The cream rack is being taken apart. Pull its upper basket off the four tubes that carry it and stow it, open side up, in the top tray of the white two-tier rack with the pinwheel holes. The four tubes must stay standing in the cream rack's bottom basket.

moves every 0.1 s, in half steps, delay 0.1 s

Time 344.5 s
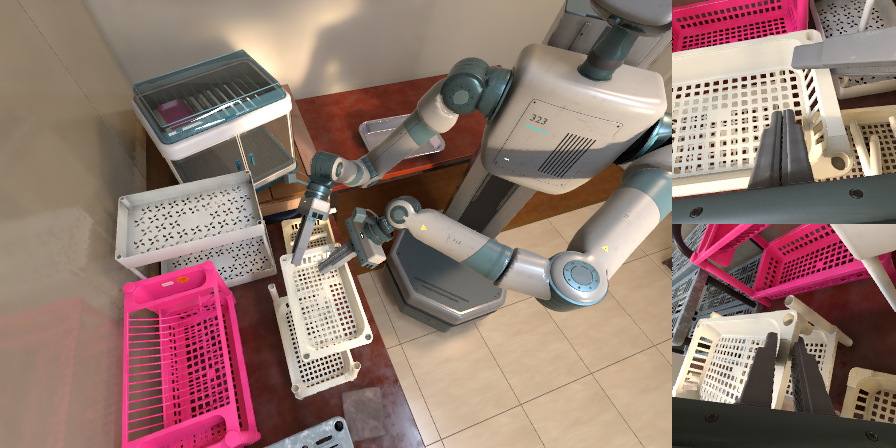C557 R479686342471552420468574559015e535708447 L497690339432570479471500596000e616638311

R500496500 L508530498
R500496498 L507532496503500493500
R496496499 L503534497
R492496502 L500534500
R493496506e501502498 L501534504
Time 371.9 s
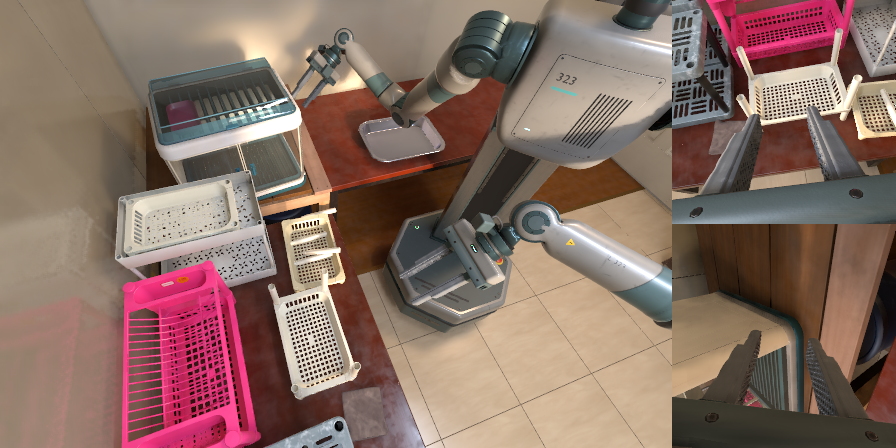C557 R468687514437562454566575510050e571678494 L543658314430568478470500595050e662612282

hold
hold
hold
hold
hold
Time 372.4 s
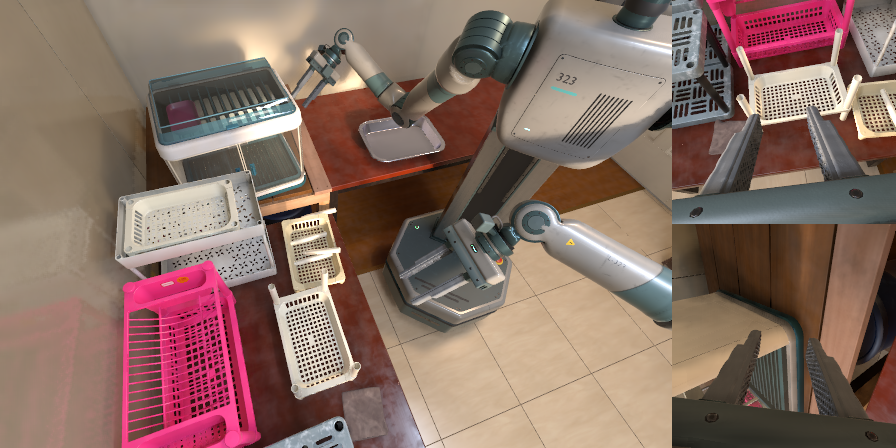C557 R468687514437562454566575510050e571678494 L543658314430568478470500596050e662612282

done
